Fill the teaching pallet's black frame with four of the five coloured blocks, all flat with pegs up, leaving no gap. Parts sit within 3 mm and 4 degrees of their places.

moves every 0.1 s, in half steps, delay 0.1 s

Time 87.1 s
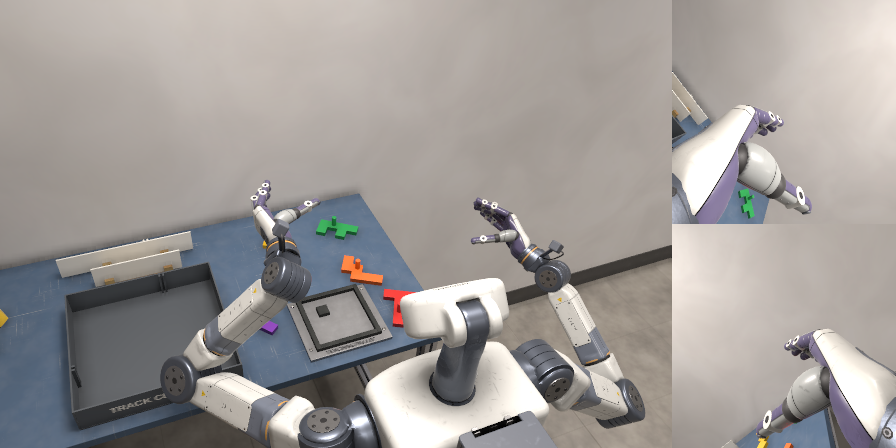C541 R598744540402493519521470593096t515488623i521606624m504606625r487607622l472604602e672802447 L483696500545493589589499454096t515512623i521394624m504394625r487393622l472396602e435765435

hold
R500498500 L500496500
R500488500e500488500 L500488500e500488500
R500476500e500476500 L500476500e500476500
R500462500e500462500 L500464500e500464498
R500454500e500454502 L500454498e500454502
R500442500e503446506 L500442500e501444506
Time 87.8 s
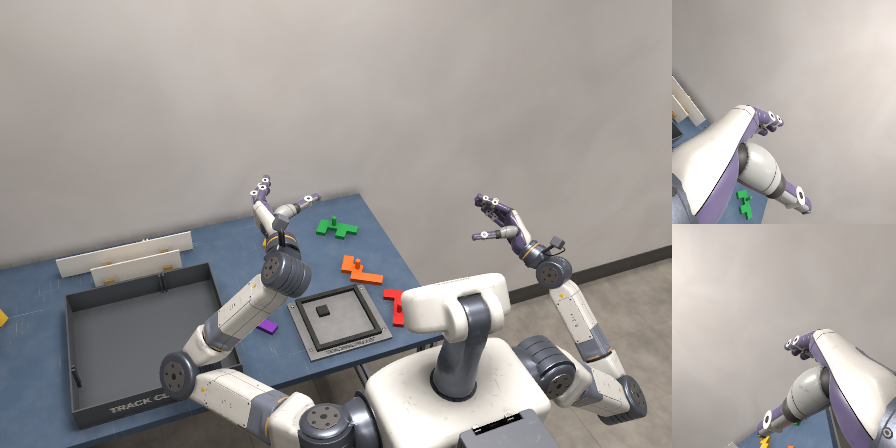C541 R598740540402493519520470593096t515488623i521606624m504606625r487607622l472604602e673798448 L483691500545493589589499454096t515512623i521394624m504394625r487393622l472396602e435761436

R500444500e503448504 L500442500e501444506
R500448500e502450502 L500450500e500450502
R500454500e500454500 L500456500e500454500
R500454500e500454500 L500454500e500454500
R500456500e500456498 L500456500e500456498
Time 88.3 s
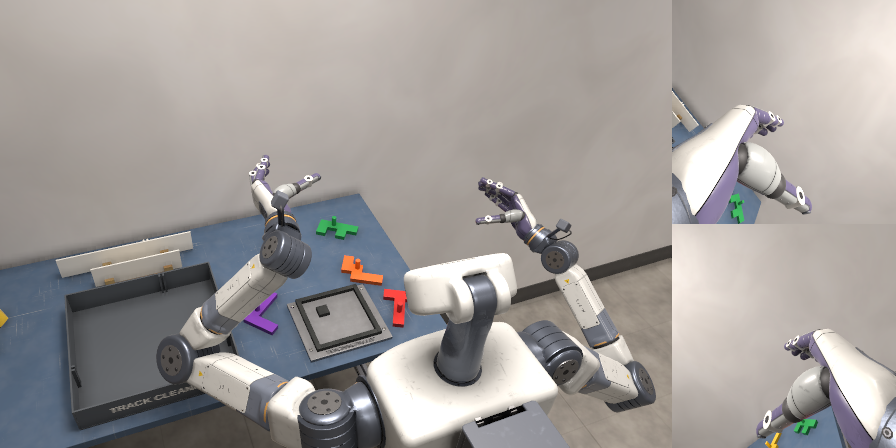C541 R598727540402493519520470593096t515488623i521606624m504606625r487607622l472604602e673786448 L484679500545493589589499454096t515512623i521394624m504394625r487393622l472396602e436748436

R500454500e500454498 L500454500e500454500
R500454500e500452500 L500454500e500454500
R500452500e500454500 L500452500e500452500
R500452500e500452500 L500452500e500452500
R500454500e500454498 L500454500e500454498
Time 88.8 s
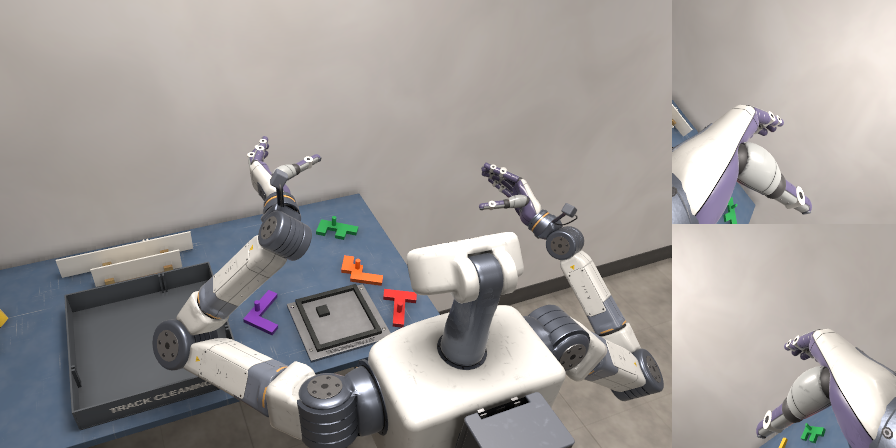C541 R598716540402493519520470593096t515488623i521606624m504606625r487607622l472604602e673774448 L483667500545493589589499454096t515512623i521394624m504394625r487393622l472396602e436737436

R500454500e500452500 L500452500e500452500
R500456500e500456498 L500456500e500456498
R500454500e500454500 L500454500e500454500
R500452500e500454500 L500454500e500454500
R500454500e500454500 L500454500e500454500
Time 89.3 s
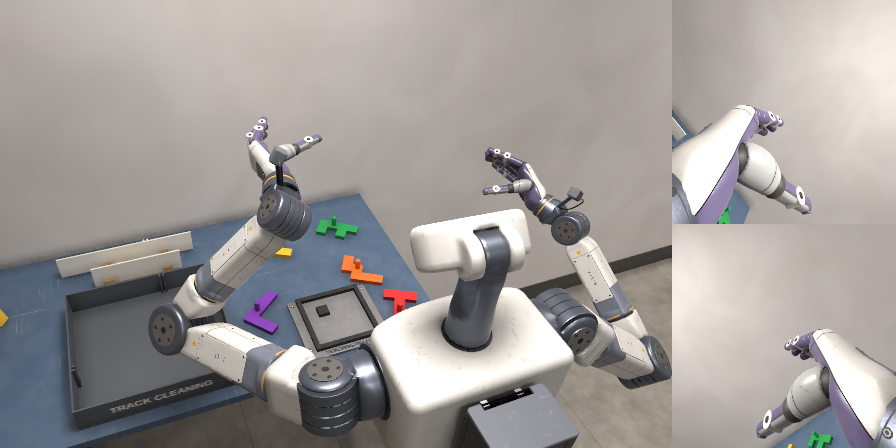C541 R598705540402493519521470593096t515488623i521606624m504606625r487607622l472604602e673763448 L484656500545493589589499454096t515512623i521394624m504394625r487393622l472396602e436726436

R500460500e497458496 L500460500e499460496
R500472500e495466493 L500472500e499470492
R500486500 L500486500
hold
L500498500
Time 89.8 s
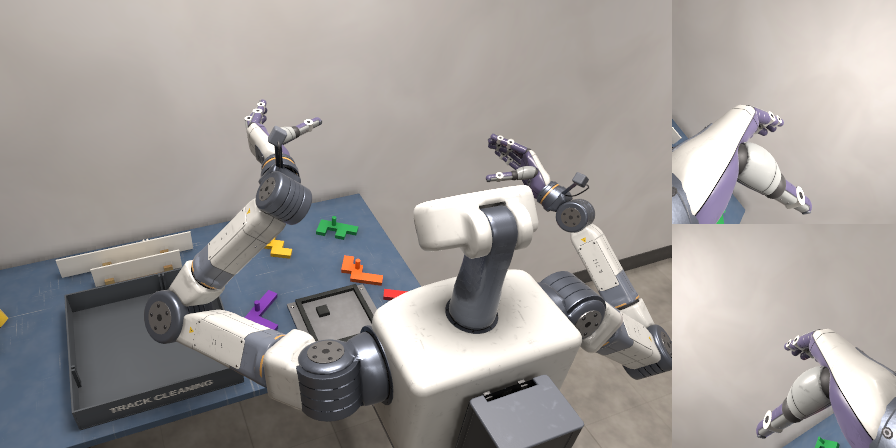C541 R598697540402493519521470593096t515488623i521606624m504606625r487607622l472604602e672754447 L483648500545493589589499455096t515512623i521394624m504394625r487393622l472396602e435717435

hold
R500498500
hold
B500500501
B500500507
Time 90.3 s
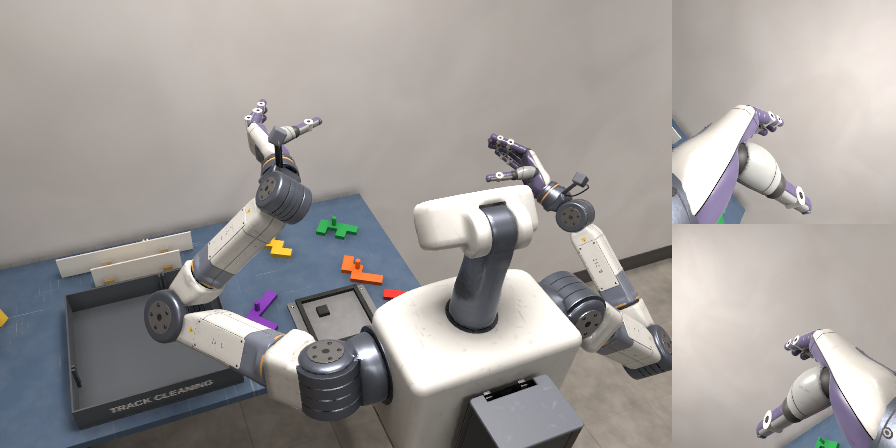C541 R598697540402493519521470593096t515488623i521606624m504606625r487607622l472604602e672754447 L483648500545493589589499454096t515512623i521394624m504394625r487393622l472396602e435717436

B500500518
B500500531
B500500542
B500500552
B500500561
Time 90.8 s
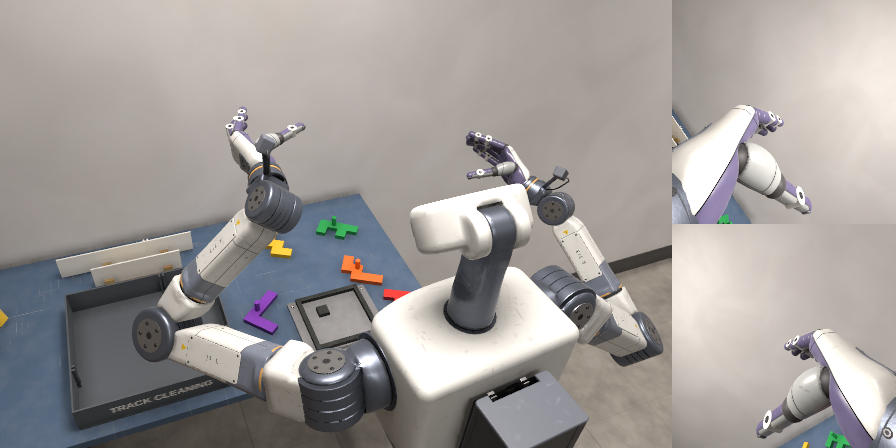C541 R584697543401493510511470595096t515488623i521606624m504606625r487607622l472604602e668754456 L474648492537493593593499463096t515512623i521394624m504394625r487393622l472396602e432717425

B500500569
B500500575
B500500579
B500500582
B500500584
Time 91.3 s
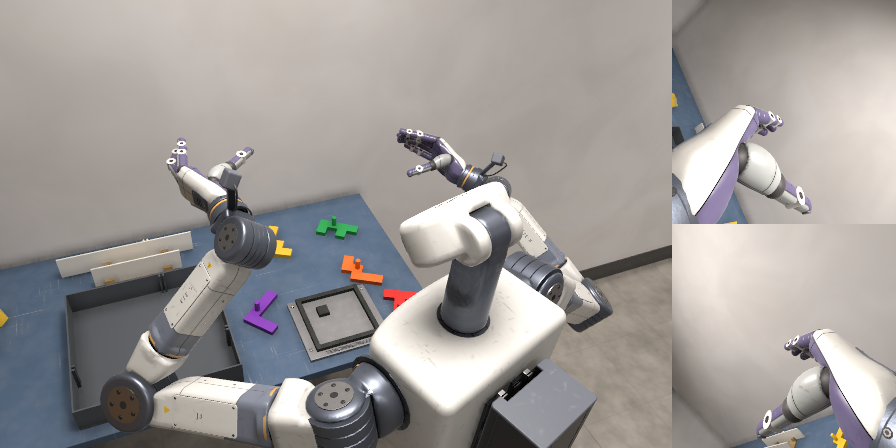C541 R545697543402493484487470594096t515488623i521606624m504606625r487607622l472604602e649754480 L451648465512493599599499488096t515512623i521394624m504394625r487393622l472396602e428717392

L500500500 B500500583
B500500579
B500500576
B500500569
B500500562
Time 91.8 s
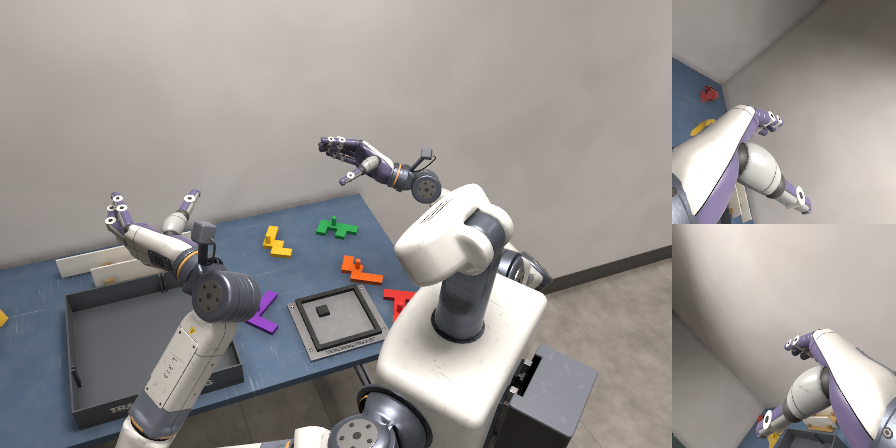C541 R503697532410493457461470587096t515488623i521606624m504606625r487607622l472604602e621754500 L435648431483493598599499517096t515512623i521394624m504394625r487393622l472396602e434717354

B500500553
B500500541
B500500530
B500500519
B500500508
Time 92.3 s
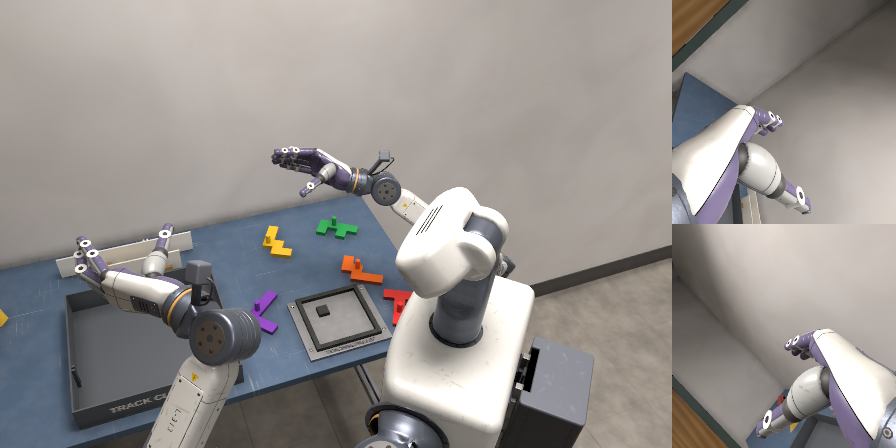C541 R482697520418493443447470580096t515488623i521606624m504606625r487607622l472604602e601754509 L431648410468493594595499532096t515512623i521394624m504394625r487393622l472396602e443717332

hold
hold
hold
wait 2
Rm500498500
Ri498500500m500481499r500489501l500498501
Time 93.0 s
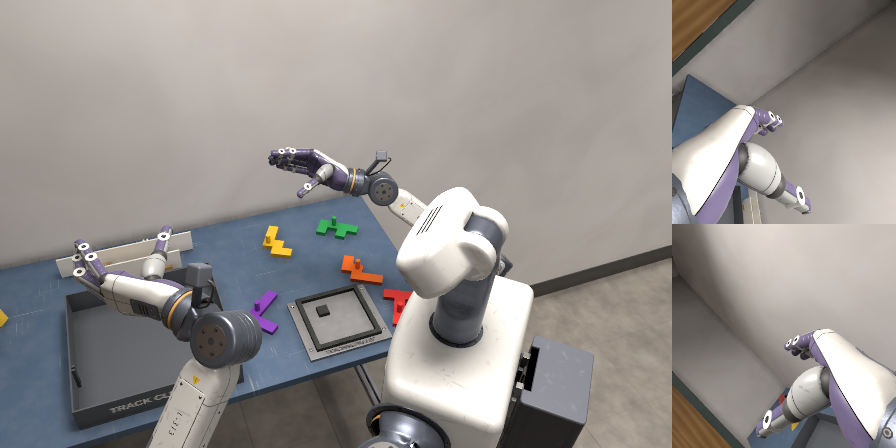C541 R481697520418493443447470579096t515488623i521606624m504606625r487607622l472604602e599754509 L431648409467493594595499533096t515512623i521394624m504394625r487393622l472396602e444717330

Ri496500500m500456485r500458494l502476507
Ri495500500m502446462r502437467l506446496
Rm502461457r503451448l507440468
Ri498500500m502484471r502479458l505464455
Rl501490466
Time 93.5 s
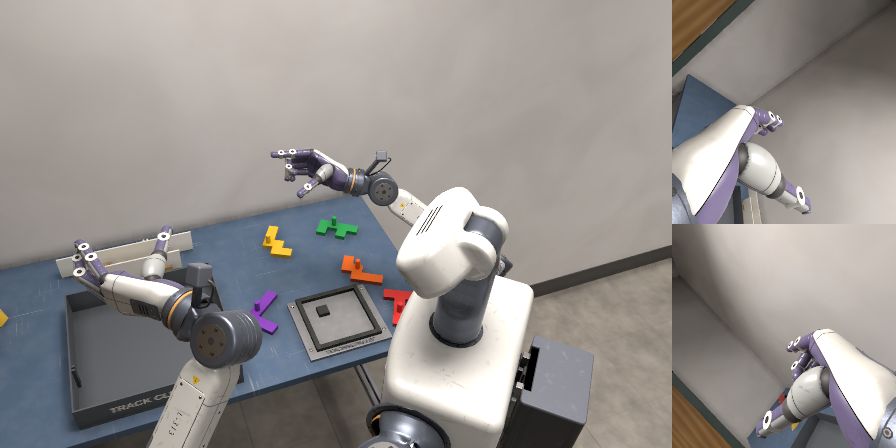C541 R481697520418493443447470579073t515488623i516604624m506547590r489542589l477548596e599754509 L431648409467493594595499533096t515512623i521394624m504394625r487393622l472396602e444717330

Rm500499494
Rm500500495r500500498l500502495
Rr500500498l500501497
R500498502494498501500r500500498l501500498
R503494506486498502500r500500498
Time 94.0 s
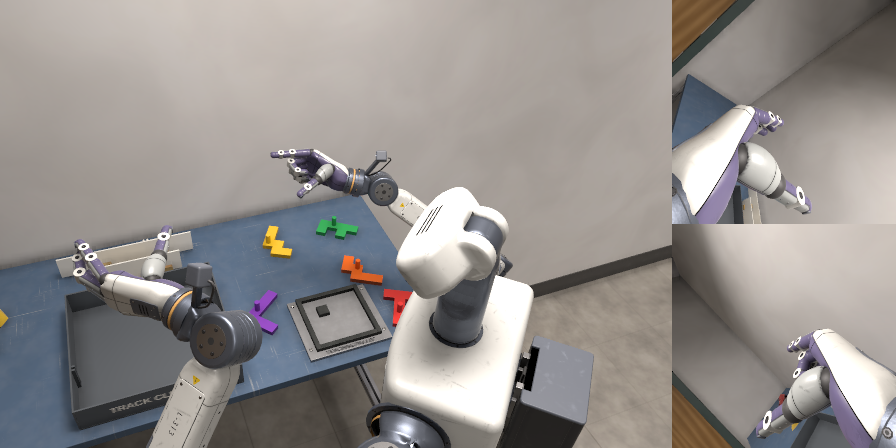C541 R481697520418493443447470579072t515488623i515606624m506544575r490539569l478539561e599754509 L431648409467493594595499533096t515512623i521394624m504394625r487393622l472396602e444717330

R504490511477496506500e500500500
R505484515469494508500e502498502
R508480523459490509500r500501499e500496502
R509478529449488511500e500498502
R513476538440486515500e500500500
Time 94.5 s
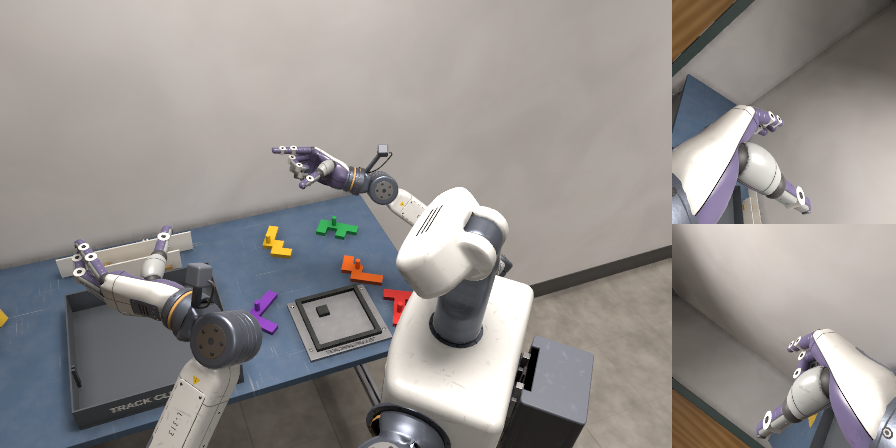C541 R483693523421478442444484582072t515488623i515606624m506544574r490539567l479539560e599754509 L431648409467493594595499533096t515512623i521394624m504394625r487393622l472396602e444717330

R514476546430486519500
R518474556422484520500
R522478565413480524500e502498502
R524480577407478527500
R526488587402476530500
